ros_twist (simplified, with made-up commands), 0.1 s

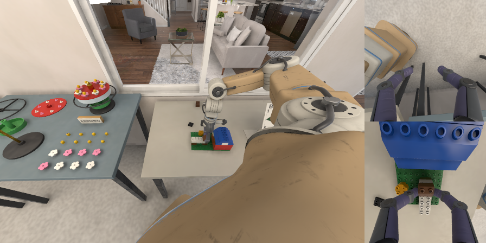R 283 -416 64, -1 2 -100, -73 68 2, 24, tips 0 -20 145, 0 22 146. L 277 342 133, 0 0 -100, 73 68 0, 51, tips 0 34 146, 0 -33 146. Base. Head -42 48. Camera 79 -53 639, 49 -45 -75, -67 -74 0

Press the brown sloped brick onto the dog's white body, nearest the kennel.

right_twist: {linear: {x: -0.011, y: 0.002, z: -0.004}, angular: {x: 0.00, y: 0.00, z: 0.00}}
right_gripper: {position: 0.010}
right_thumb: {thumb_x: 0.000, thumb_y: 0.000, thumb_z: 0.000}
right_index: {index_x: 0.000, index_y: 0.000, index_z: 0.000}
left_twist: {linear: {x: 0.000, y: 0.000, z: 0.000}, angular: {x: 0.00, y: 0.00, z: 0.00}}
left_gripper: {position: 0.052}
left_thumb: {thumb_x: 0.000, thumb_y: 0.000, thumb_z: 0.000}
left_index: {index_x: 0.000, index_y: 0.000, index_z: 0.000}
cmd_vel: {linear: {x: 0.000, y: 0.000}, angular: {z: 0.00}}
head: {pan: 0.00, tilt: 0.00}
